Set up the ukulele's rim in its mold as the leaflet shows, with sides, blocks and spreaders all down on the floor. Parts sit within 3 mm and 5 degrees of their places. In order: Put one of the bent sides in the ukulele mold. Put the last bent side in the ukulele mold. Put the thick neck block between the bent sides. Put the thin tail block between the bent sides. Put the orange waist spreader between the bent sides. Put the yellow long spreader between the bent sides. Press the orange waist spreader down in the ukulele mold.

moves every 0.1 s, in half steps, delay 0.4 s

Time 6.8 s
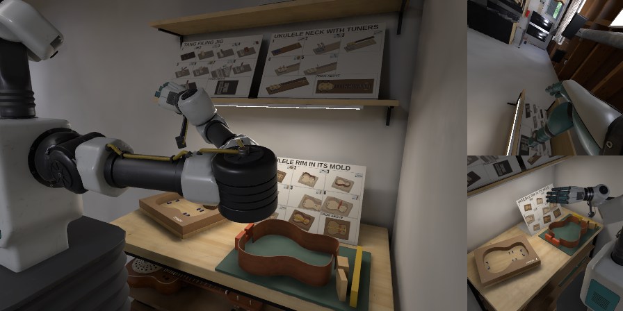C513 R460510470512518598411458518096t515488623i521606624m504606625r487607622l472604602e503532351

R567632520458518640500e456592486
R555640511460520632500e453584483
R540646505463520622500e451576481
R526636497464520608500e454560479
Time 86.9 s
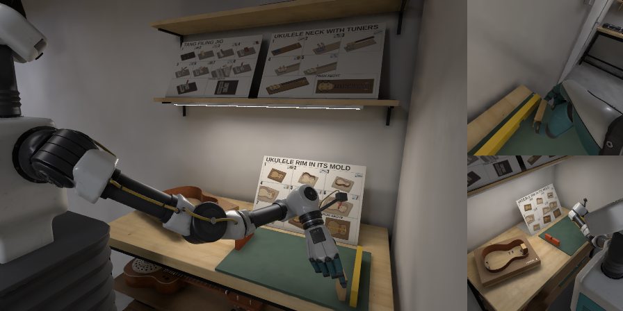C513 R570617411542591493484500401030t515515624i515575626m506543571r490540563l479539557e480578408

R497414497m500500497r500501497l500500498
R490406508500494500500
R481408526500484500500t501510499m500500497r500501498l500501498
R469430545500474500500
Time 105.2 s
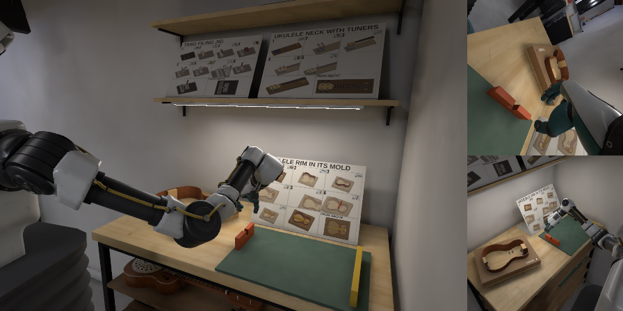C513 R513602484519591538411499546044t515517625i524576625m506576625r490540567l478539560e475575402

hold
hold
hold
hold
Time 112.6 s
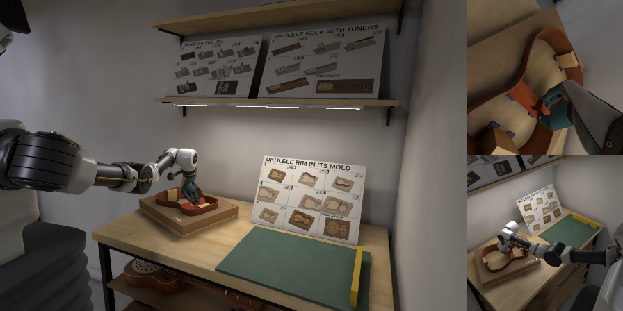C513 R457618543550587499437537568012t516532625i523559626m506559625r489543556l478542551e421564456

R505494489519500520500
R510494486525500523500
R508496486525500523500
R508496488523500521500
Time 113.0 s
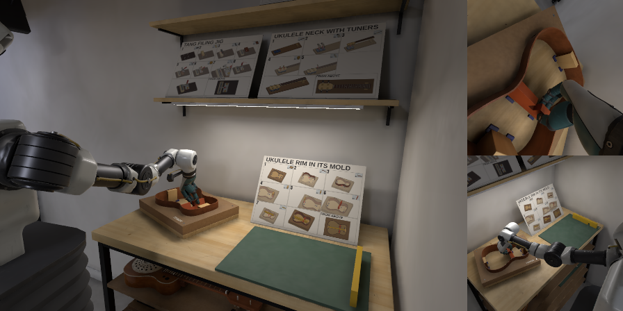C513 R457618543548588502436534569012t516532625i523559626m506559625r489543556l478542551e421564456

R506498487520500518500t500510497i500494498m500497499
R505500491
R502502494
R499500498
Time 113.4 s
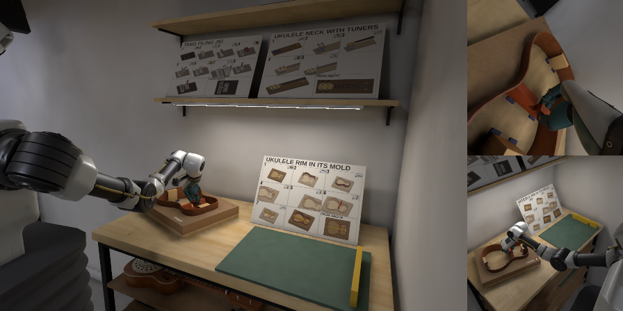C513 R458618542534592516432512573012t516532625i523559626m506559625r489543556l478542551e425576449

R499498498500500500500
R499498498
hold
hold
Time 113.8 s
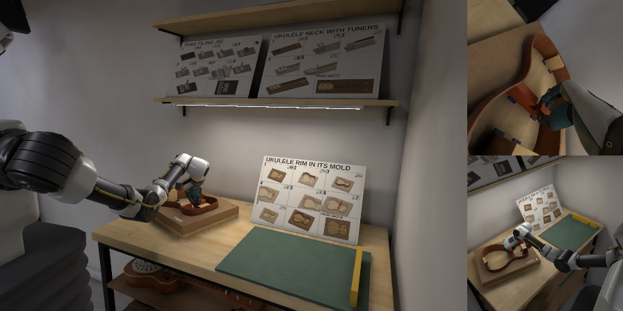C513 R459619541529593523432503573012t516532625i524559626m506559625r489543556l478542551e428581444

Rt500505498i499497499m500498499
Rt500501500i500499500m500500501
Rt500498500i500502500m500502500
Rt500496500i500504500m500505500
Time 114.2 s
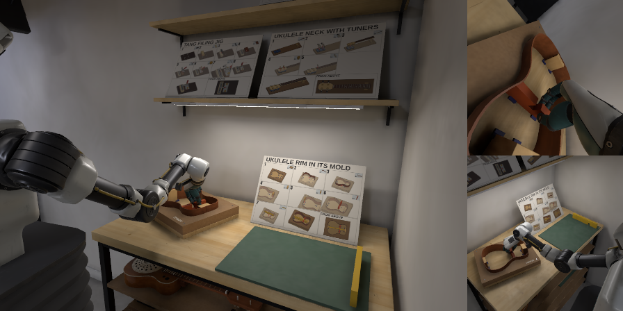C513 R459619541528593523432503573012t516532625i524559626m506559625r489543556l478542551e428581444

Rt500491499i501512499m500511499r500499502l500499501
Ri500511500m500509500r501496503l501498505
Rt500495500i499507500r500499505l500499503
Rt500499500r500499503l501498504
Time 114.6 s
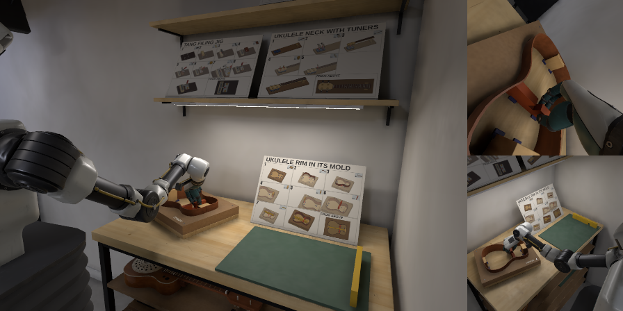C513 R459619541528593523432503573015t515530625i524560626m506561626r489543556l478542551e428581444

Rr500501505l501498503
Ri500499500l501499503
R498486499r500501503
R498470499r500500502l500500502
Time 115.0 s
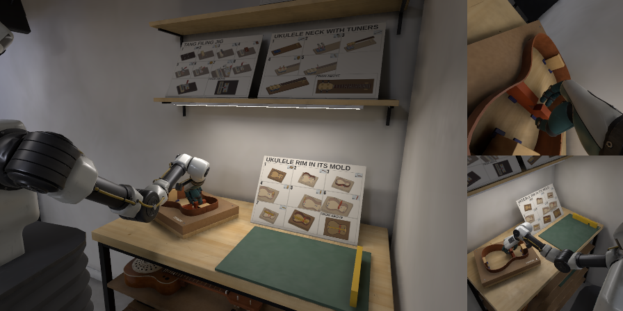C513 R459619541528593523432503573033t515522624i524571626m506570625r490541560l478540555e428581444

R499452498
R497442497
R497444497r500499501
R496456499
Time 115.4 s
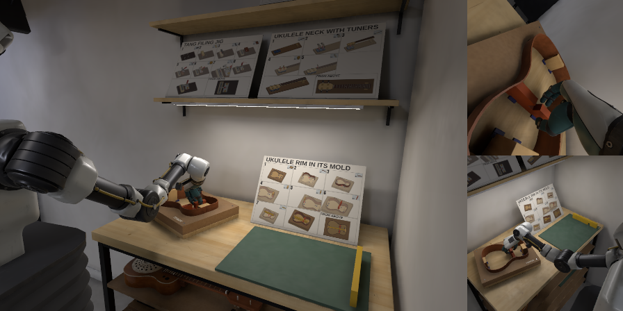C513 R459618541528593523432503573033t515523624i524570626m506570625r490541564l479539558e428581444

R498472499
R498484499
hold
hold
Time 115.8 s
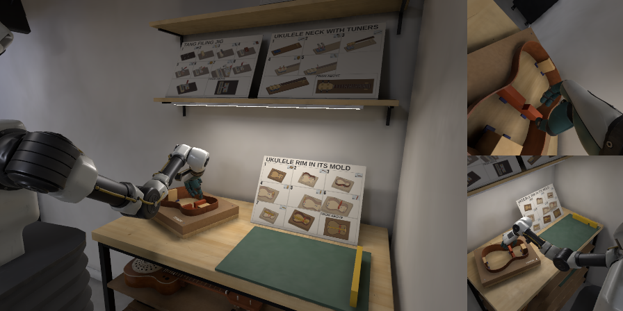C513 R459608540529593523432503573033t515523624i524570626m506570625r490540565l478539559e428579446

R504484495499504502500t500494500i500506500m500506500
R511472489501510504500
R524474480500522506500
R535488470499530510500
R542496466499536512500
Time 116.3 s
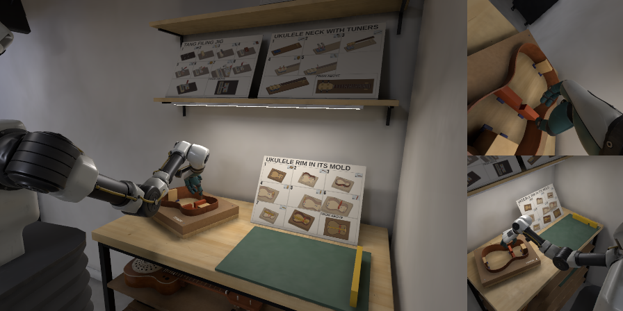C513 R459606541528593523432503573033t515523624i524570626m506570625r490540566l478539559e429578446

R546496467499538512500
R547498465499540512500
R547496465499538512500
R545496465499538512500
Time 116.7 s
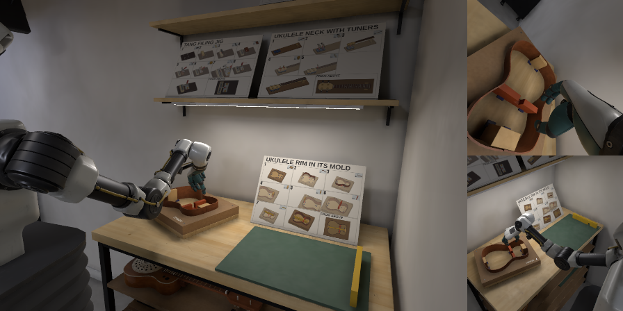C513 R464603537527594519442500581044t515517624i524576626m506576625r490540566l478539559e431580444

R546494467499538512500
R547496465499538512500
R547496465499538512500
R547496465501540513500
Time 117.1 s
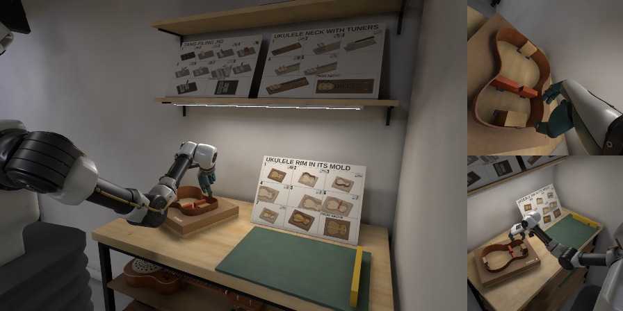C513 R473603530522597512466497594044t515517624i524576626m506576625r490540566l478539559e436584439

R545496465501540513500
R547496465499538512500
R547496465499538512500
R547498463499538512500
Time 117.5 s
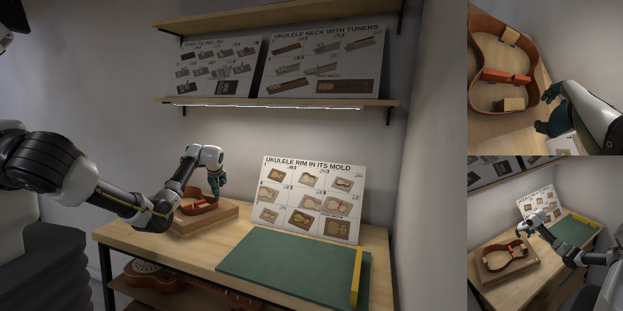C513 R483602523516598506492495600044t515517624i524576626m506576625r490540566l478539559e440586435

R545496463499538512500
R545496463498538514500
R547496465499538512500
R547496465501538511500
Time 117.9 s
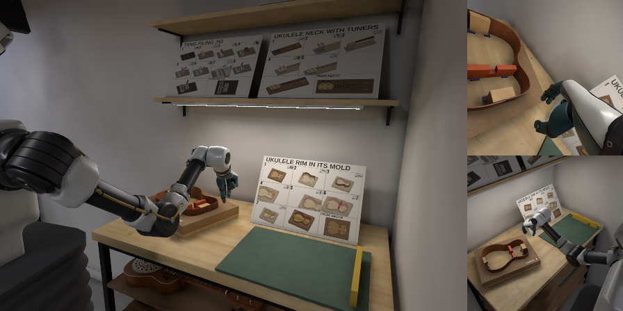C513 R493603516508600502519496598044t515517624i524576626m506576625r490540566l478539559e446586430

R545494463506538508500
R546496461509538506500
R544496460511538505500
R545496463512538503500
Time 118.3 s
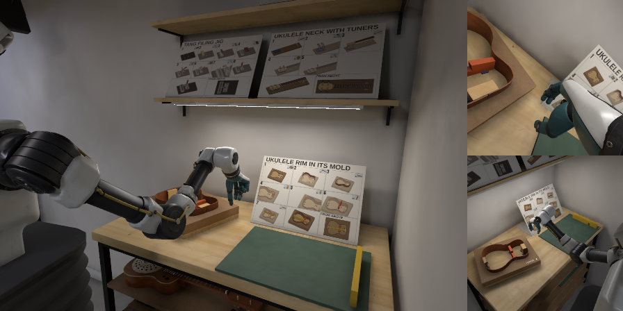C513 R502603509499600501544500590044t515517624i524576626m506576625r490540566l478539559e451586427

R543496462512538503500
R543498462512538503500
R543498462512538503500
R545496463512538503500
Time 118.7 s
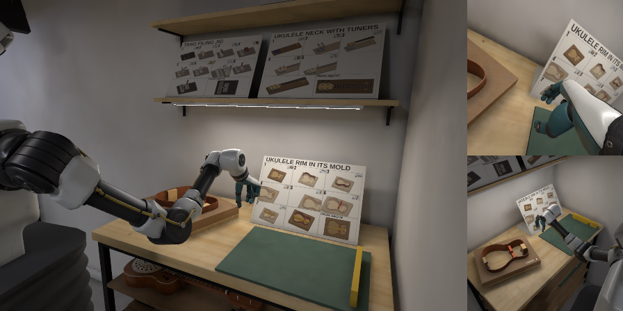C513 R512603502495600507567498575044t515517624i524576626m506576625r490540566l478539559e456587420

R543496462512538503500
R544496460512538503500
R544496460514540504500
R543496462514538504500
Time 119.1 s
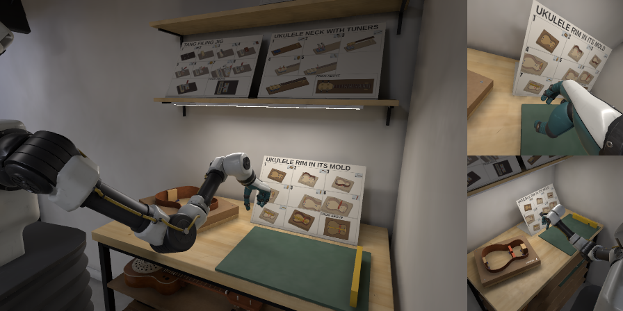C513 R521603495495599516584495554044t515517624i524576626m506576625r490540566l478539559e460588413

R543498462511538505500
R543496462511538505500
R543496462512538503500
R542498462512538503500
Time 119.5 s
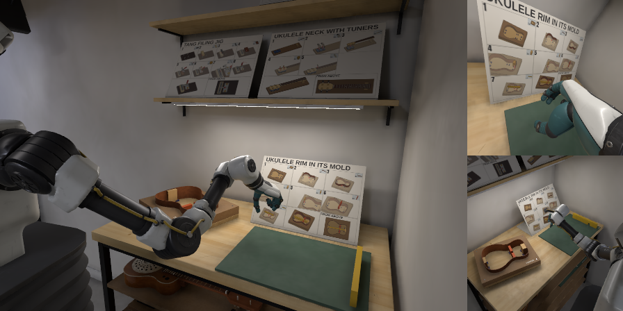C513 R531602488498597526595494529044t515517624i524576626m506576625r490540566l478539559e463588407

R542498462512538503500
R539496465512536503500
R533496470510532503500
R525496478508524502500
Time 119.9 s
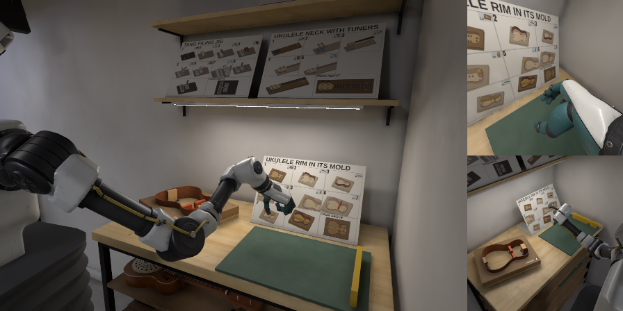C513 R540603481503594534600496503044t515517624i524576626m506576625r490540566l478539559e466586404

R517496484504516501500
R506494491502508501500
hold
hold
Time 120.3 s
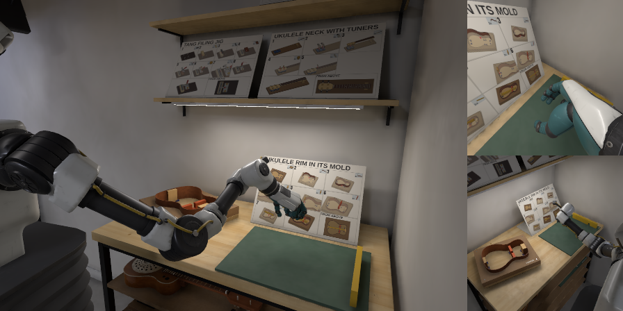C513 R549603474510591540598499478044t515517624i524576626m506576625r490540566l478539559e468585402

hold
B500497498
B499490492
B498480483
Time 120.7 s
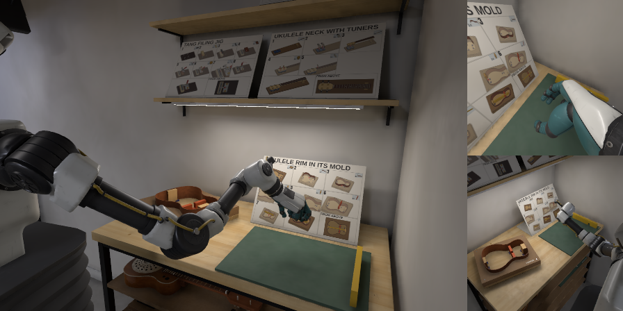C513 R551603472512591541596500471044t515517624i524576626m506576625r490540566l478539559e469584402

B497470475
R506500493 B497463469
B496459466
B496460467
